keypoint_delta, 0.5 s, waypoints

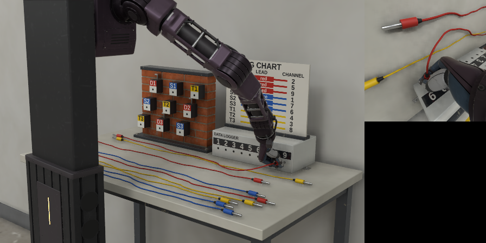R 331 527 1714, 79 59 17, -59 65 49, 0, tips 17 38 102, 15 44 104, 6 38 53, -8 36 47, -18 35 42. Base. Camera 561, 0 22 98, 100 0 0

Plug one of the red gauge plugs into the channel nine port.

R498501498506494496496505504t497486502i498514500m500499503r500499503l500499503 B500500500
